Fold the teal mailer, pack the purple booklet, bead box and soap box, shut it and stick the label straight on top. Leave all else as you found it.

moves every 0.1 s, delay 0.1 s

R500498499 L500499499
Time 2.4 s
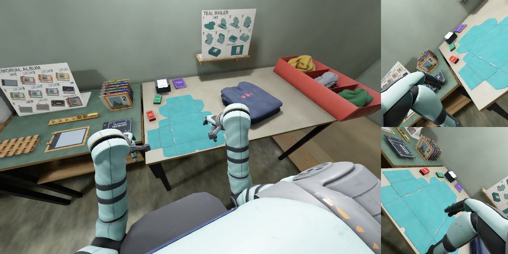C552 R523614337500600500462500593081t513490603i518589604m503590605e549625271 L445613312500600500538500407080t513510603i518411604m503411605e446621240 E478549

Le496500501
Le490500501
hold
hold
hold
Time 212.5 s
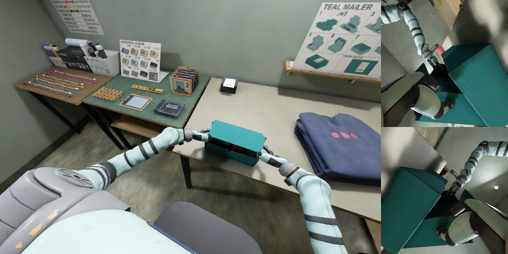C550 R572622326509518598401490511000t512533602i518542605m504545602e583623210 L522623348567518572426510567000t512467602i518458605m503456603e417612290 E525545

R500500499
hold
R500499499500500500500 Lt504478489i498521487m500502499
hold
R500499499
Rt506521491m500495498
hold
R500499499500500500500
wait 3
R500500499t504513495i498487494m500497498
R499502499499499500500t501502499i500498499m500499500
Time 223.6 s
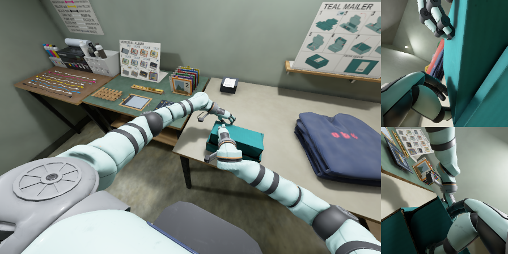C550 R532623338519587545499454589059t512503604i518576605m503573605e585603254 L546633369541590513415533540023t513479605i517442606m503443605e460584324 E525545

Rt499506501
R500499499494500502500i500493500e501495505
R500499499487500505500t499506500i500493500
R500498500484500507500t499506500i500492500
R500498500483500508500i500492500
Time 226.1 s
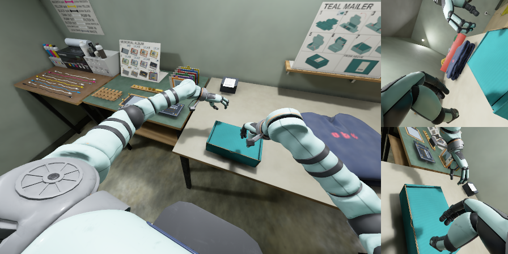C550 R554609322502600493485507599032t513516605i518559606m503562606e600592253 L534612379549585518414545522032t513483605i517439606m503438605e443578327 E525545

R545480474503488496500t500504500i500494500m500494500 L473482517497486490500
R545481474503488496500t500505500i500494500m500494500 L473483516497487490500
R545481474503489496500t500505500i500494500m500494500e524490462 L474483516497487490500e479502494
R544481474503489496500t500505500i500494500m500494500e520491462 L474483517497486491500
R544481473504488496500t500505500i500494500m500494500e518489461 L473483517497486491500
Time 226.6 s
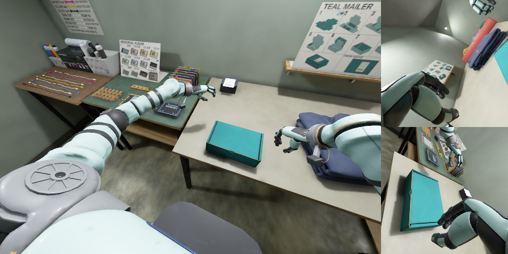C550 R579599309510600501464502593017t513522605i518551606m503553606e617587233 L519603389558577528421561496032t513483605i517439606m503438605e428580324 E525545

R541483476503489496500t500505500i500493500m500494500e514490465 L473483516497486490500
R535485479502491496500t500505500i500493500m500494500e510491473 L474482516498486490500
R523490486502495497500t500506499m500494499 L476483516498487491500
R509496495t500506500m500495500 L478486514498488492500
Rt500505500 L484490509499492494500
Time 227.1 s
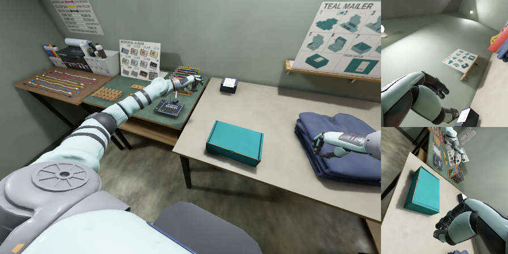C550 R596592299514599509450500586002t513529605i518542605m503545606e624582216 L506594398562569538435572476032t513483605i517439606m503438605e418580321 E525545

Rt500504500m500498500 L493495504
Rt500505499
Rt500506498i500498499m500498499
R500498498500499500500
hold
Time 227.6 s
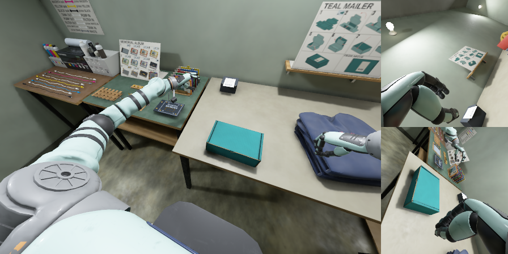C550 R597592299515599509450500586000t512533605i518541605m503542605e624582216 L502592401563566542441575471032t513483605i517439606m503438605e417581319 E525545

R500499499500500500500 B502500499
B511498495
R500499500 B524495488
B537492482
Rt501504499 L505502504499500501500 B546490478
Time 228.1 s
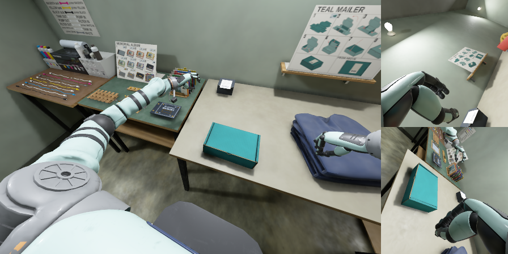C550 R597591300515598509449500586000t512533605i518540605m503541605e625582217 L503591402563565542441576471032t513483605i517439606m503438605e417581320 E525545

L505502504 B549490476
Ri500500499 B548490477
B540492481
B528495486
B513497493
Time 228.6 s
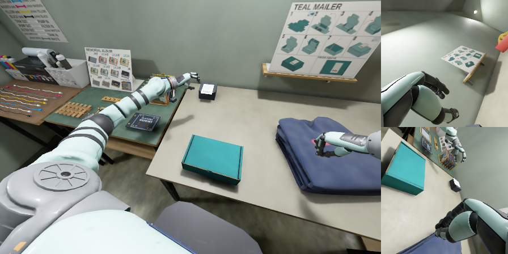C551 R596592298514599508449500586000t512532605i518539604m503541605e622581213 L501593400562567542440574470032t513483605i517439606m503438605e413580315 E525545

Rt501504498i500501500
hold
hold
hold
hold
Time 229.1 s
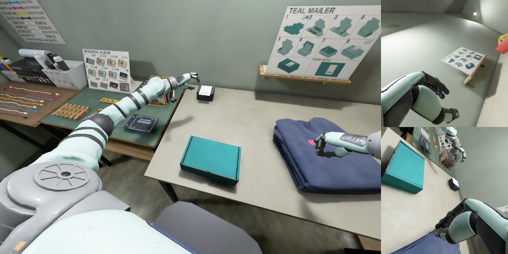C550 R597591299515598509449500586000t512532604i518540605m503541605e625582216 L502591401563566542441575471032t513483605i517439606m503438605e417581320 E525545

hold
hold
Rt500503499
hold
hold
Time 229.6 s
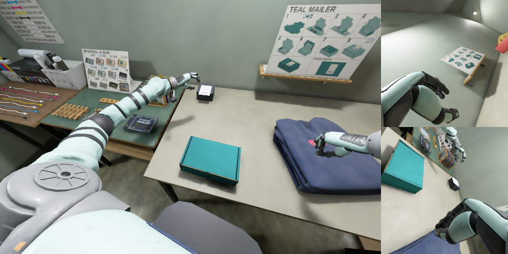C550 R597592299515599509449500586000t512532604i518540605m503541605e625582216 L502592401562566542441575471032t513483605i517439606m503438605e417581319 E525545

R500504500e506491497 L501504500e506513499
R500511500e513483492 L501512500e509530497
R500519500e515485492 L500520500e511541497
R500524500500500501500e512492494 L500524500499500500500e511544497
R500524499e510497496 L500525499e511542497
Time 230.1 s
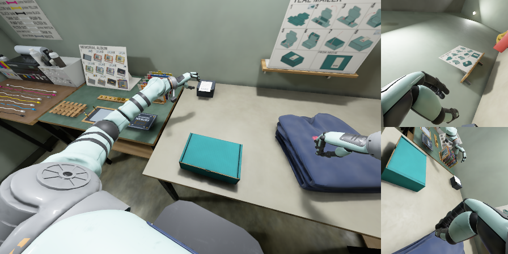C551 R595593297515599508449501586000t512532604i518539605m503540605e628571210 L501594399562566541440575470032t513483605i517439606m503438605e418586316 E525545

R500521499e508500498 L499521499e507536499
R500518498500500500500e507502500 L499517499e504531501
R499516498e506502500 L499516498501500500500e504531501
R499512498e505500500 L500510498e502528502
R499504498501500500500e504496500 L500502498e502519503
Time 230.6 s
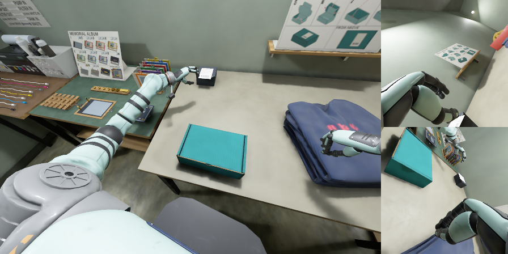C554 R592591291515599508449501586000t512532604i518539605m503540605e630556203 L498592392562567541440574470032t513483605i517439606m503438605e418592308 E525545

R499498498e501495501 L499497498501500499500
Re500497501
L500498498
hold
hold
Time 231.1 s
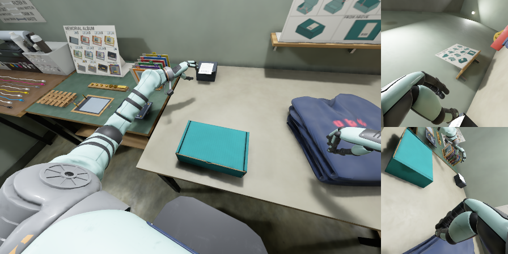C555 R591588289515599509449500586000t512532604i518540605m503540605e630550200 L497588391562566542441575471032t513483605i517439606m503438605e417594307 E525545

L501499504500498498500
R500499500 L502497516501493492500
L504499532501486483500e535514501
Rt501504499 L507510542499479479500e550518500
L510525541495475481500e556517498
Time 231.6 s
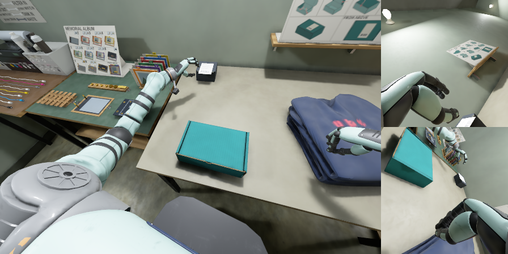C555 R592588289515599509449500586000t512532604i518540605m503540605e630551201 L498588399566557549455582466032t513483605i517439606m503438605e425597308 E525545

L512535530492477486500e551513496
L510530515492484492500e536508495
L505516504e518503497
L500503499499497499500
L499499499
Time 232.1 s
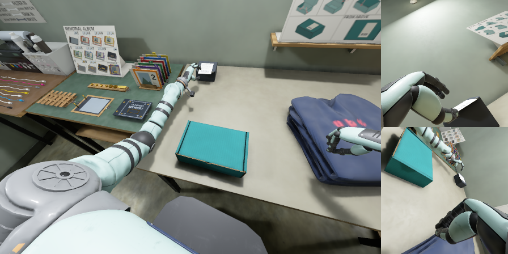C555 R591588289514599509449500586000t512533604i518540605m503541605e629551200 L502601413560549564488584448032t513483605i517439606m503438605e445603306 E525545

hold
hold
L503501503
L508505508
L512507511500501501500
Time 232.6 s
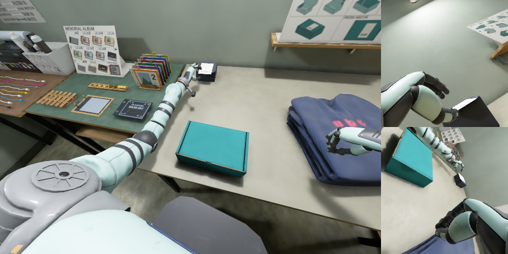C555 R592588289515599509449500586000t512533604i518540605m503541605e630551201 L504602415559549565488584447032t513483605i517439606m503438605e448602306 E525545

L512508512
L511508511500500500500
L512507510500500500500
L509503506500501500500
hold
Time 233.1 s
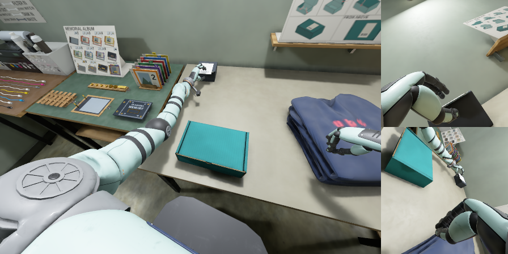C555 R591588289514599509449500586000t512533604i518540605m503541605e630551200 L511607421560548564487584448032t513483605i517439606m503438605e462592313 E525545

hold
L498498498
Lt500497500i500502500m500502500
Lt500494500i500506500m500505500
Lt500494500
Lt500495500i500506500m500505500
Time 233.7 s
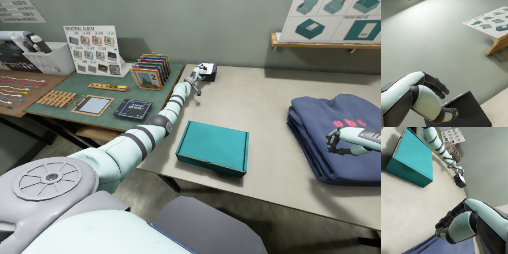C555 R592588289514599509449500586000t512533604i518541605m503541605e630551200 L511608422560549563487584448028t513481605i517440606m503440605e463589314 E525545

Lt500495500i500506500m500505500
Li500506500m500505500
Lt500495500i500506500m500505500
Rt501504499i500499499 Lt500495500i500506500m500505500
Lt499495500i500506500m500505500
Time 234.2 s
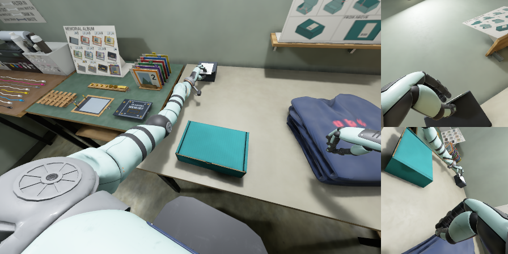C555 R592588289514599509449500586000t512533604i518541605m503541605e630551200 L511608422560549563487584448012t513474605i517450606m503448605e463589314 E525545

Lt499495500i500507500m500505500
Lt500495500m500501500
Lt500494499
Rt501504499 L499499498t500497499i500503499m500503499
Lt501494498i500506498m501505499
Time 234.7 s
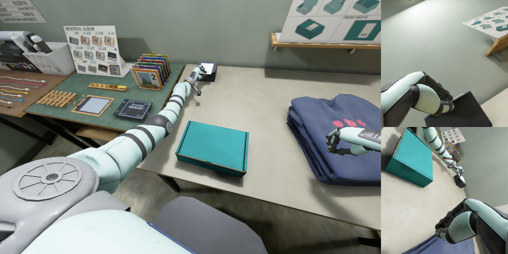C555 R592588289514599509449500586000t512532604i518539604m503541605e630551201 L511607422560548563487584448003t513469605i518456606m503451606e463589314 E525545

Ri500501500 L499498498t501493497m501505498
L498494498
R499498499 L498487497i499505498
L497480495i499506498
L497476493m500501500
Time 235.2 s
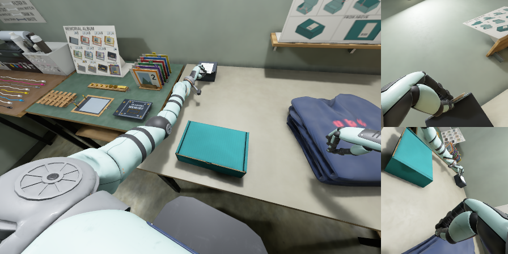C555 R591588289514599509449500586000t512532604i518539605m503541605e629551200 L511605421560549563487584448000t513467604i518457606m504454605e463591313 E525545

L498472492503500499500t501496499
L498469493506500498500t501497499i499504498
Rt501503499 L497466493509500498500
L497461492512500497500i500502499
L497462492512500496500t501495499e504501498
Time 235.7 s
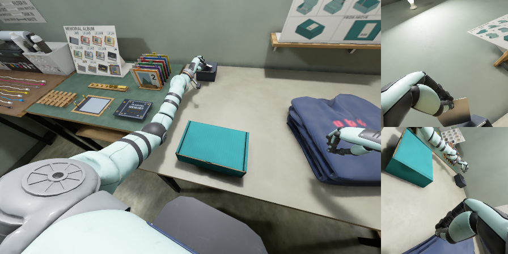C555 R592588289514599509449500586000t512532604i518539605m503541605e630551200 L510590419561543567488588455000t512467604i517459605m504454605e458596311 E525545

L497466492511500497500t502494498e505499499
L497477495507500498500t502493498i500502499e507499500
Ri501501500 L499491498503500499500t502494498i499501499e506499501
Lt501495499e503498501
Rt500503499 L499498499
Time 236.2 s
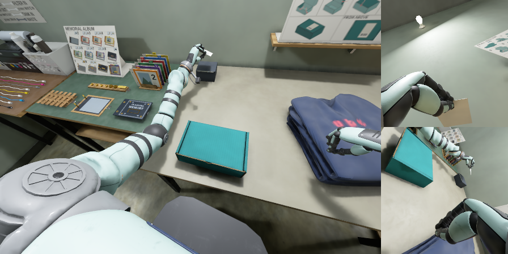C555 R592588289514599509449500586000t512532604i518539605m503540605e630551201 L510577417562530573492595468000t512467604i518460605m504454605e459597310 E525545

L498498498t502495499i500501500
hold
hold
hold
hold
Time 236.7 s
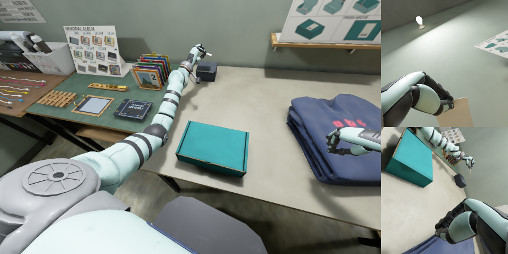C555 R592588289514599509449500586000t512532604i518539605m503541605e630551200 L510577416562529573492595469000t513466604i518458605m504454605e459597310 E525545

Ri500501500
L498498499
Rt501504499
hold
L499498499
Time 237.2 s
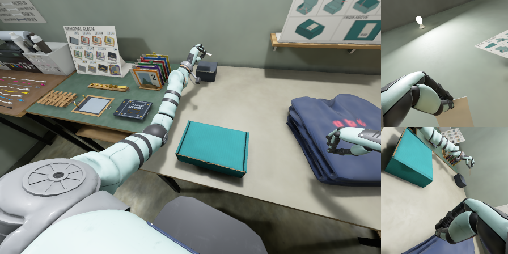C555 R592588289514599509449500586000t512532604i518539604m503541605e630551200 L510577416562529573492595469000t513466604i518458605m504454605e459597310 E525545

B499499501
B492495504
Rt501503499 B482488510
B472481515
B463475520
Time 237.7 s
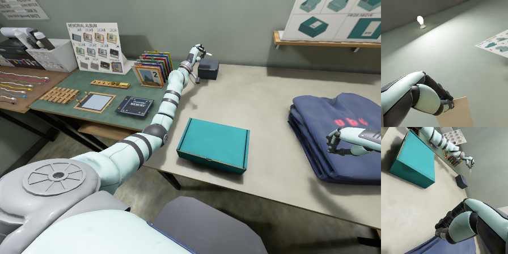C555 R591588288515599508449501586000t512532604i518539604m503541605e630550199 L510578416562530573492594468000t513466604i518458605m504454605e459597309 E525545

B456470524
B452466526
B450465527
B449465528
B451466527
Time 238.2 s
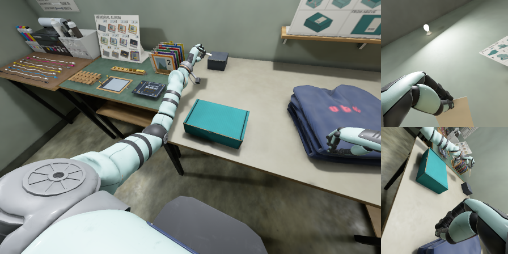C555 R592588289515599509449500586000t512532604i518539604m503541605e630551200 L510577416562529573492595469000t513466604i518458605m504454605e459597310 E525545

B455469524
B461474521
B469479517
B478485512
B489493506
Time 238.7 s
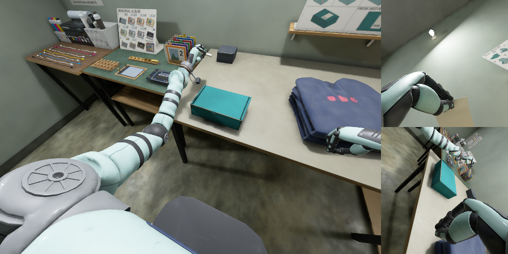C555 R592588290514599509449500586000t512532604i518539605m503541605e630551202 L510576417562529573492595469000t513466604i518458605m504454605e459597311 E525545

hold
hold
hold
hold
hold
